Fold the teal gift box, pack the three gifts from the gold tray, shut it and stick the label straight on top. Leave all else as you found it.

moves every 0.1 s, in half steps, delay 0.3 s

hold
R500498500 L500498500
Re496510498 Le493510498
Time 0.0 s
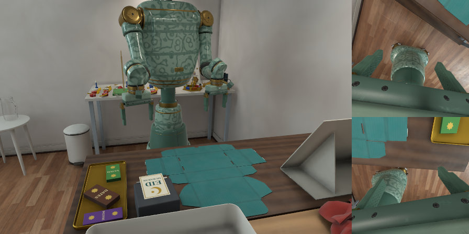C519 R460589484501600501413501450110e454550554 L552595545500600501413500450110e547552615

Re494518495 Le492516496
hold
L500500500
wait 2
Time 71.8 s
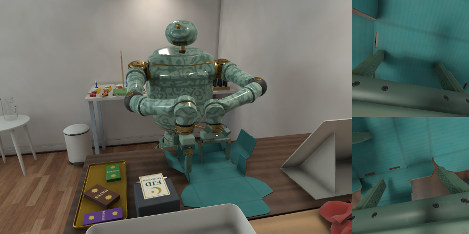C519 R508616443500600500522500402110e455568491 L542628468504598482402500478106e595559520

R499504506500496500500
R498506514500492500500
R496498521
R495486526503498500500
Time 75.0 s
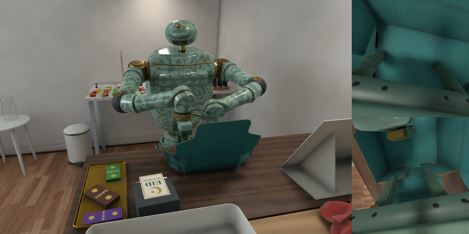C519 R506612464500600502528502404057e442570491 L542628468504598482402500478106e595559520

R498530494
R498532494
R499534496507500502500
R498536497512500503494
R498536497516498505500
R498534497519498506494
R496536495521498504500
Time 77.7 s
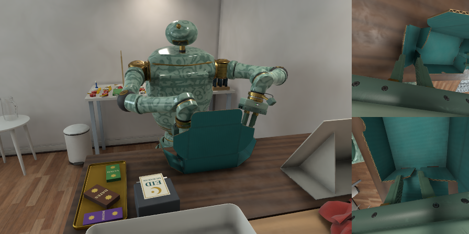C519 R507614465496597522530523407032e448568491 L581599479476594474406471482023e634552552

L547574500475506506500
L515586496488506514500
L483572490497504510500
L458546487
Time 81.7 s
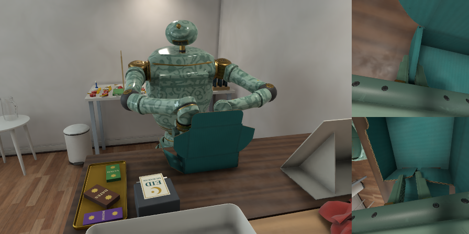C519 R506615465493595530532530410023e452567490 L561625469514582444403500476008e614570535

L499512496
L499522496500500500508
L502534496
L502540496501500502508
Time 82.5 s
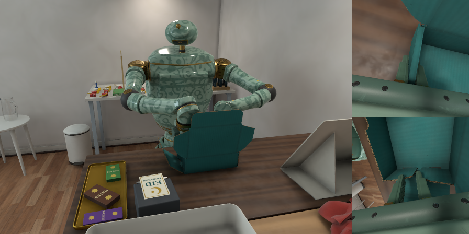C519 R506615465493595530532530410023e452567491 L561627469513583446403500476010e614571535

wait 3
R498510497 L502526493494500499490
R498490497500502500503 L502520493
R496470495494514499500
R495452494489532498503
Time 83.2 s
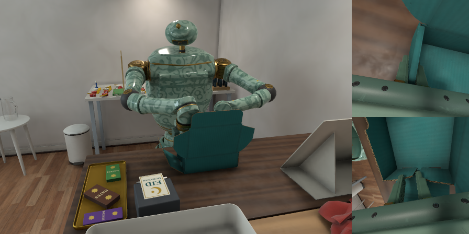C519 R506615465493595530532530410023e452567490 L561627469513583446403500476009e614571535

R492448493482550499500 L502518493
R490452490478564497500
R487454490476570495500
R484456489478572494500e446480505
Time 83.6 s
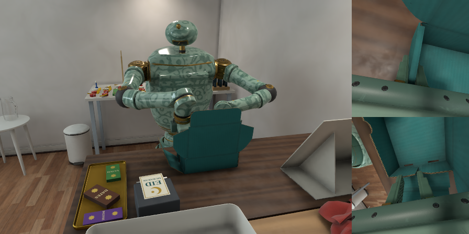C519 R505606465499598522511522403028e444561489 L561627469513583446403500476009e614571535

R476470488488572491500e446488508
R468482487500572487495
R461490484508572484500
R458494484511572482495
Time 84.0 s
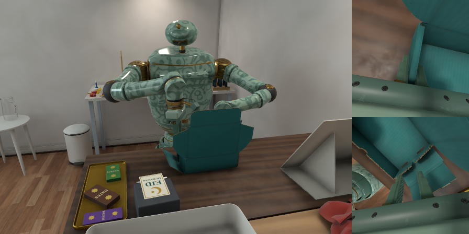C519 R501597463511599504459508409028e431556490 L561627469513583446403500476009e614571535

R454498482510568480500
R447504480504562479500
R433522470486546478500
R418538461468530477500
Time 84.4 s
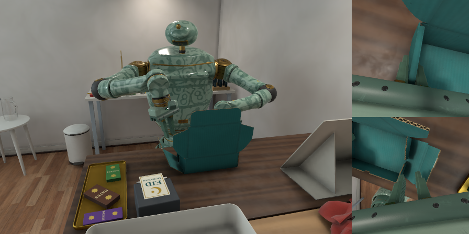C519 R492595459525597500420521443021e417555495 L561627469513583446403500476009e614571535

R416550461463522478500
R424558465466514478500
R452576476478504481500
R482590489492496483500
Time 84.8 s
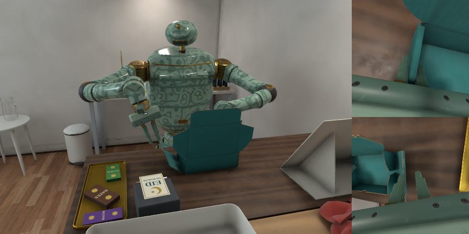C519 R476602452538589476411528463021e398563508 L561627469513583446403500476009e615571535

R516576498499494488500
R539552506500498497500
R550530510500502503500
R548514511499502506503
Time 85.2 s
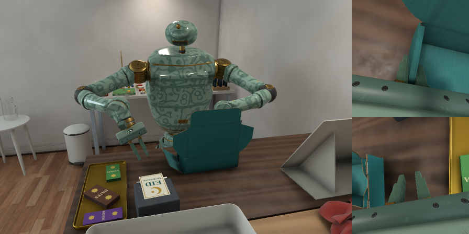C519 R471617449549581468415535460021e392570517 L561627469513583446403500476009e615571535

R542494509498506511500
R536476505498510517500
R538464507496512521500
R539458508494512525500
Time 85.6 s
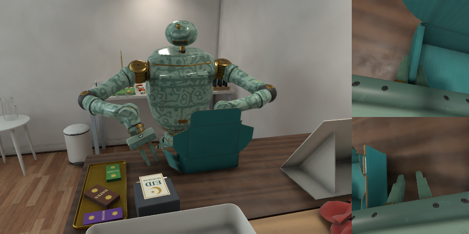C519 R481620452544583466413531462024e397574513 L561627469513583446403500476009e614571535

R540456510494514525500
R542454509495514524503
R544454509496512521503
R547458510496510518517
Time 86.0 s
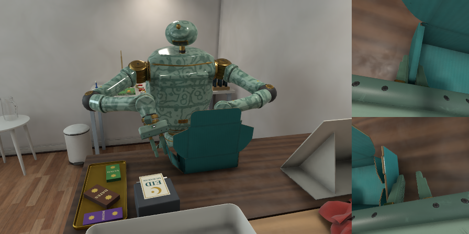C519 R489611455527587458406514470024e407571504 L561627469513583446403500476009e615571535

R553474510498506511500
R558494511502502506527
R550524510
R539546508
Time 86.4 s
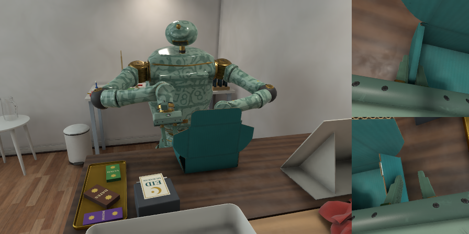C519 R498603457512588454403501476043e421565495 L561627469513583446403500476009e615571535

R525554504
R517552500500500500492
R511548494497500500500
R504546492496498498497
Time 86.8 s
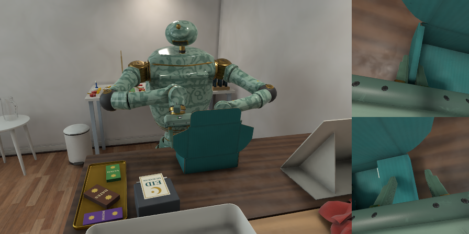C519 R507610459511588455403500477059e430569493 L561627469513583446403500476009e614571535

R499544488493498498500
R495542486490500497500
R492536483486502498500
R492526483486500498500
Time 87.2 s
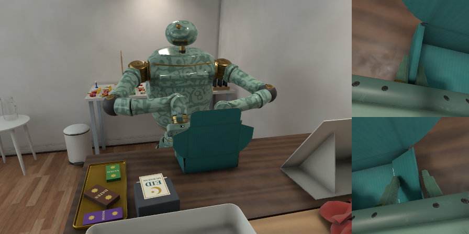C519 R509619458513587452403501476048e430575495 L561627469513583446403500476009e614571535

R494514489
R496508495497500500460
R498506497498500501460
R496504495500500503460
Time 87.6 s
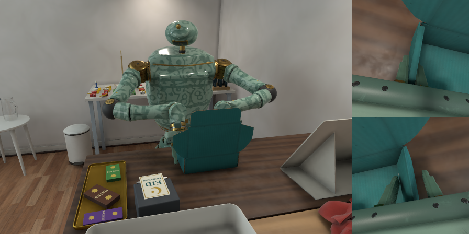C519 R508624456514582445403501476048e428579497 L561627469513583446403500476009e614571535

R495500496501500502491
R503500500500500500495
R502500499500500500495
R503500500500500500495
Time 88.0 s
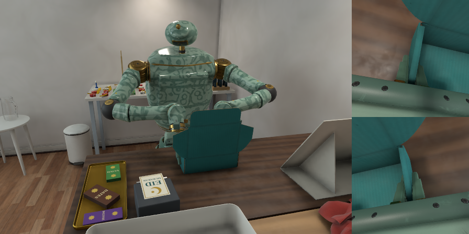C519 R507625456514582444403500476010e428579497 L560627469513583446403500476009e614571535

hold
hold
hold
hold
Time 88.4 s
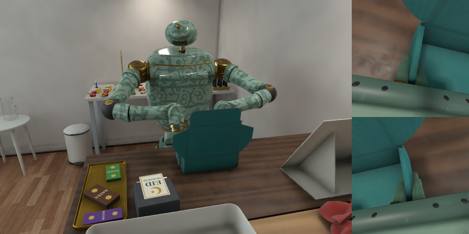C519 R507625456513582444403500476008e428579497 L560627469513583446403500476009e614571535

hold
R504508499502500499508
R503518500
R502528499
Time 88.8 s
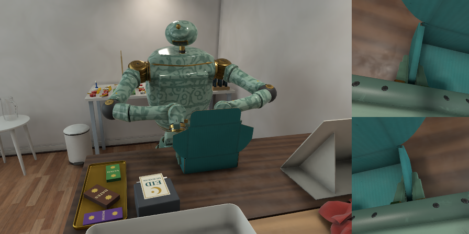C519 R507625456513582444403500477008e428579497 L560627469513583446403500476009e614571535

R502538499501500502508
R502538499
hold
R500530497497500500508
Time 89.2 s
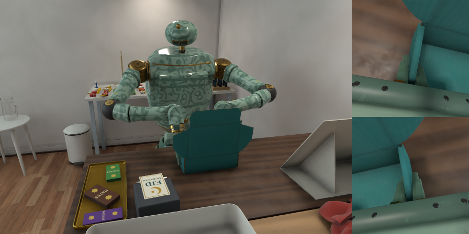C519 R507626456513582444403500477009e428580498 L560627469513583446403499476009e614571535

hold
R502532496
hold
R502532496
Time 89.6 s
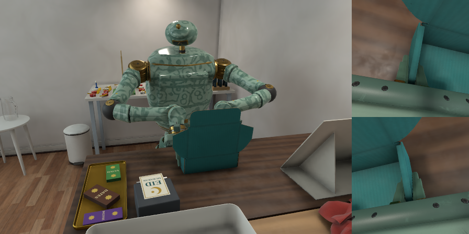C519 R507627456513583446403500477010e428580498 L560627469513583446403499476009e614571535

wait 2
R502524496494500499513 L505510496496498498521
R502514496494500499522 L503500498496498498523
R502496496496500498500 L503476500500500500500
R502472499497500500500 L501452504507500502500
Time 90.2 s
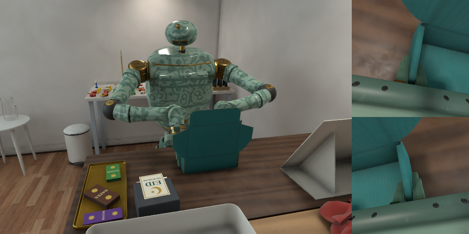C519 R507627456513584447403500477010e429580498 L560627469513583446403499476014e614571534

R499446506504500502500 L498428511518500504500
R497430512515500504506 L499420518526502505500
R490426513526500505500 L507424520529510506500
R481430512533500508511 L519436518529520506500
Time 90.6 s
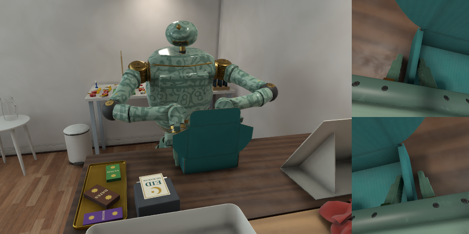C519 R507623456513584448403500476031e428577496 L561620470512586451403499475032e616565533

R458444507537500510500 L532452519523536508500
R431462502537500510512 L544466522516550508500
R405484496536500508500 L549476526510558507500
R387500492533500508500 L551480524508560507500
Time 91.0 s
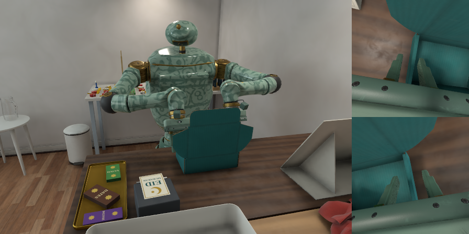C519 R504608458509593466403500476048e428565493 L563605473504595468401499486032e620555535

R380506487530500507500 L550482523508558507500
R380506480525498506500 L547484522508554507500
R378506471516496505500 L536488518506542505500
R382508466510494503500 L522492513504528502500
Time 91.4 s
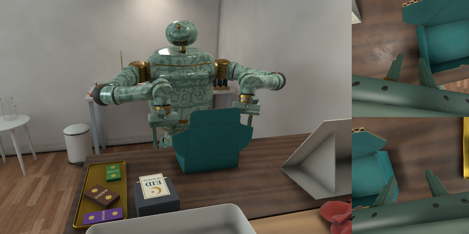C519 R483605456503599490403500476060e416560496 L574599478486596477404492528032e629556546

R386508461504494502500 L509496506
R393512460500494500500 L504500502500504500500
R412520469500496500500
R436530478500496503500
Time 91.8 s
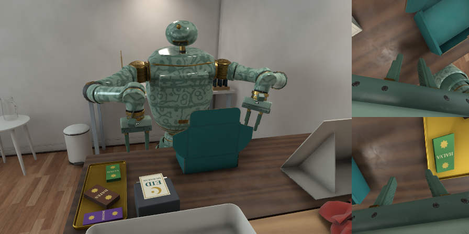C519 R457607449500600501404501473060e406560501 L581597482477596485416488553032e631556549

R465530486
R486526495
R497514500
hold
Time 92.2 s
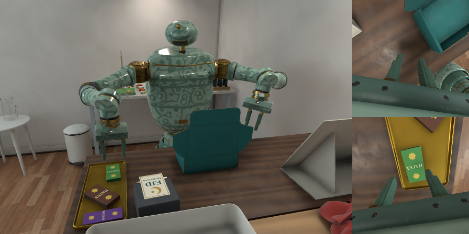C519 R440612443500600501405500469060e403562504 L581597482477596485417488554032e632556550

hold
hold
hold
hold
R498496504
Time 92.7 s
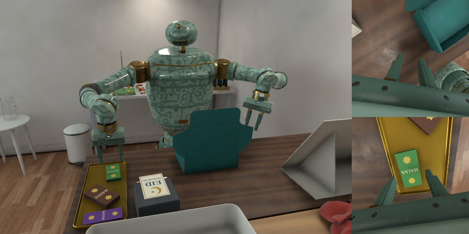C519 R440615442500600500405500469060e403563504 L581597482477596485416488554032e632556549

hold
R500498503
hold
hold
R496512518
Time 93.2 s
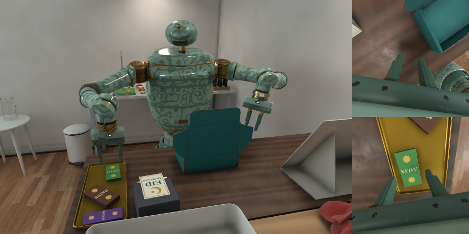C519 R439614443500600500405500469060e402563505 L581597482477596485416488554032e632556549

R494528535499502498500
R492544533
R494552522
R497544510
R498530504
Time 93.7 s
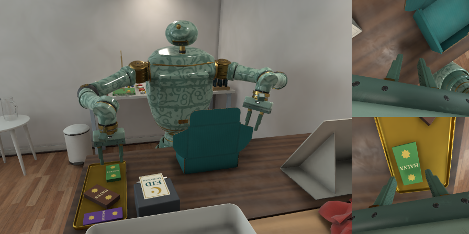C519 R438620448500600500404500470060e398565508 L581597482477596485416488554032e631556549

R500514503
hold
hold
R500498500500500500494
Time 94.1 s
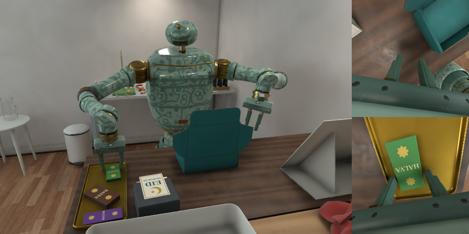C519 R438627449501600500404500470060e398568510 L581597482477596485416488554032e632556549

hold
R500498500500500500494
hold
R501500502500500500494
hold
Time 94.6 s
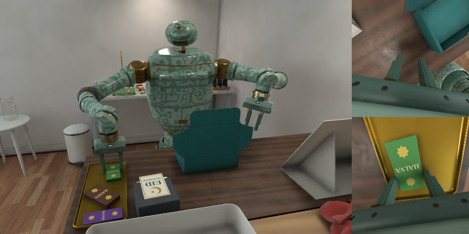C519 R438627449501600500404501470051e398568510 L581597482477596485416488554032e632556549

hold
R498500501
R498496501
R498486501
R500472500
R500466500
R500468503
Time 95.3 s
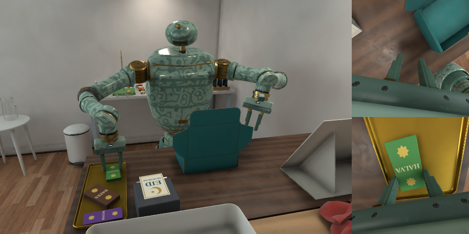C519 R438626449500600500404500470051e398567510 L581597482477596486416488554032e632556549

R501480502
hold
R500498500
hold
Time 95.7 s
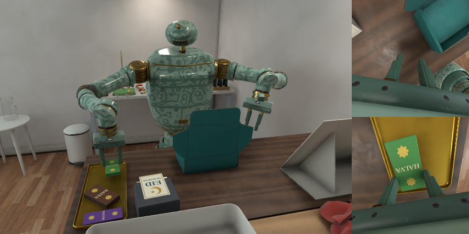C519 R438620449500600500404500470051e397565509 L581597482477596485416488554032e631556549

hold
hold
R512486503
R526472505500502500500
R549458508
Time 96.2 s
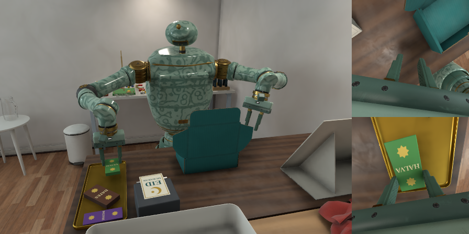C519 R438620449500600500404500470051e397565509 L581597482477596485416488554032e631556549

R570450513500504500500
R591450514
R605458516499504498500
R610470520499506498500
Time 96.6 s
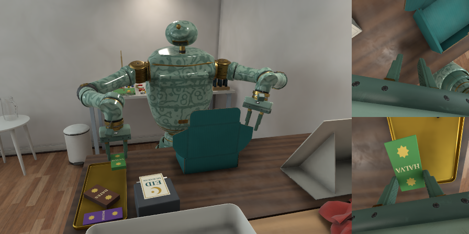C519 R448612451500600500404500472051e400562506 L581597482477596485416488554032e631556549

R615480524
R616488525502502499500e572498463
R614494529
R614496532
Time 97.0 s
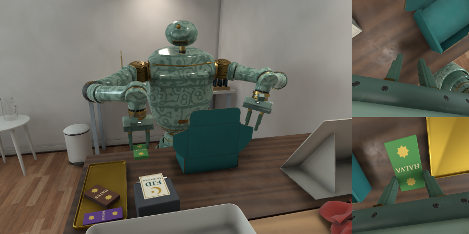C519 R471605455500600500403500475051e412558497 L581597482477596486416488554032e631556549

R615498534
R615500534
R614500532499500498500e591500484
R615498534e597502490
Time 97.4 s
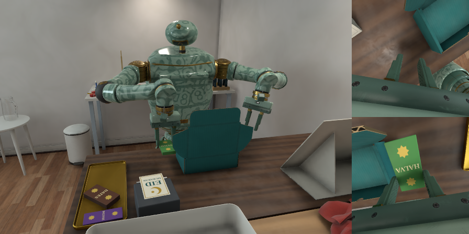C519 R496605462500600501403500476051e430557491 L581597482477596486416488554032e631556549

R612500533
R608504531
R600510530
R577530522
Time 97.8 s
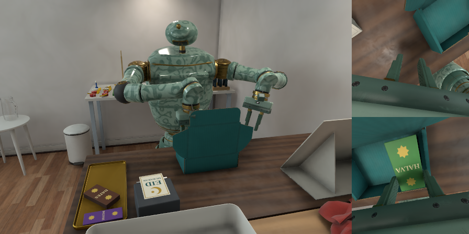C519 R521605469500600500403500476051e451557488 L581597482477596486416488554032e631556549

R551550514
R525564506
R507570502
R499562498
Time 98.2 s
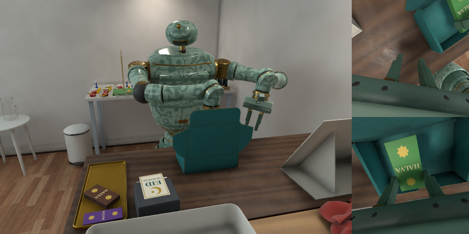C519 R538611474500600500403500476051e468560491 L581597482477596485416488554032e631556549

R497548500
R498530501
R498516501
R500506500
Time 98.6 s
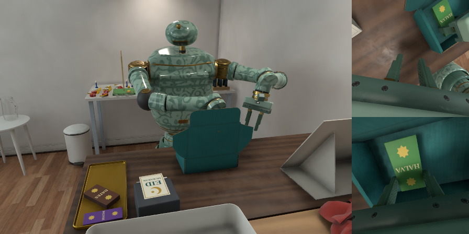C519 R539625475500600500403500476051e469568493 L581597482477596485416488554032e631556549

R499502498500500500511
hold
R498498501
hold
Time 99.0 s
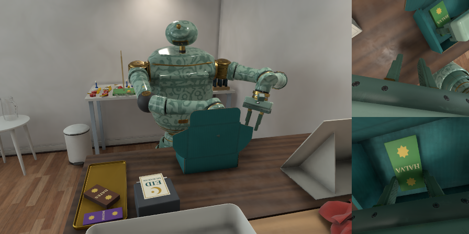C519 R539627475501600500403501476060e469569494 L581597482477596485416488554032e631556549

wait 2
R501488502
R500474503
R498452501e498480494
R496432501500500500503
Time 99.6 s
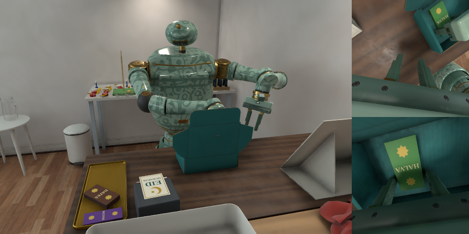C519 R539627475501600500403501476062e469569494 L581597482477596485416488554032e631556549

R485420496
R466426491
R437448482
R410470477500500500503
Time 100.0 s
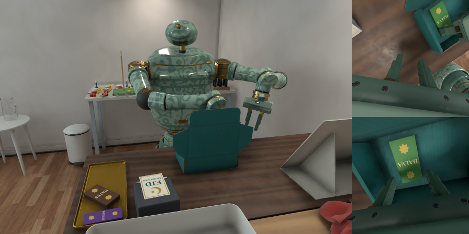C519 R538615475501600500403501476065e467562491 L581597482477596485416488554032e631556550

R394486472
R386494468501500502503
R383498468e402508509
R382498469e404510515
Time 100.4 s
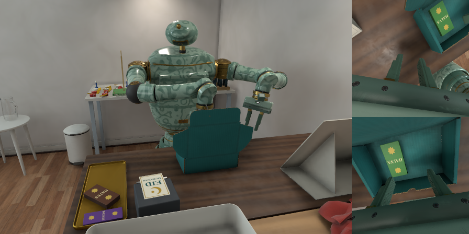C519 R523605470501600499403501476068e450557488 L581597482477596485416488554032e631556550

R382498469e407506520
R383500470501502502503e412504523
R388500471e422502526
R401498474e435502526
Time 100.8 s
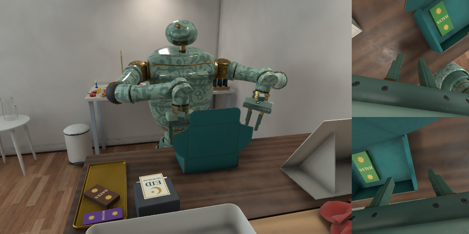C519 R499605463501600500403501476071e429558491 L581597482477596485416488554032e631556550

R426496481
R450498487
R475500494
hold
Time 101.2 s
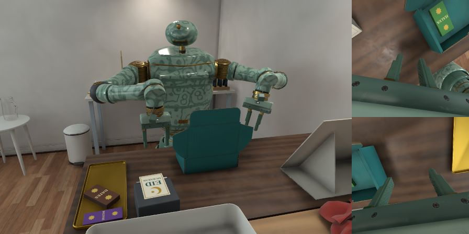C519 R477604456501600500403501476074e415559496 L581597482477596485416488554032e631556550

hold
hold
hold
L501498502
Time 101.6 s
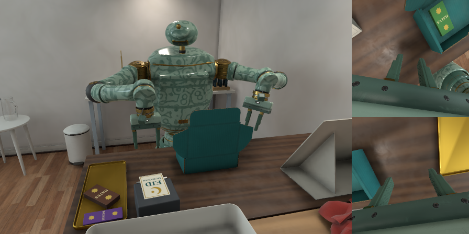C519 R472605455501600500403501476074e413559497 L581597482477596485416488554032e631556549

L504498505 B501498500
L506498505 B502496500
L508500507 B502496500
L510500510 B503495500
L512498513 B504493500
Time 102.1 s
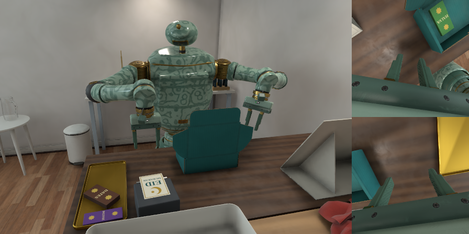C519 R472604454500600500403500476074e413559496 L581597482477596485416488554032e631556550

L513498510 B504492500
L514500512 B504491500
L518500517 B505490500
L520498517 B506489500
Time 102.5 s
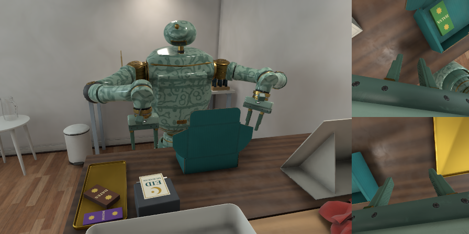C519 R469605452501600500403501476074e410559494 L581597482477596485416488554032e631556550

L520500517 B506488500
L522500519 B507487500
L526498521 B507486500
L526498521 B507486500
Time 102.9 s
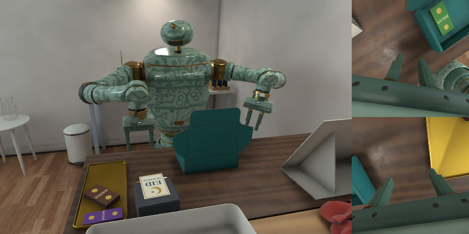C519 R465605449501600500403501476074e406559491 L581597482477596485416488554032e629556552

L524500522 B507486500
L526500521 B508485500
L526498521 B508485500
L526498521 B507485500
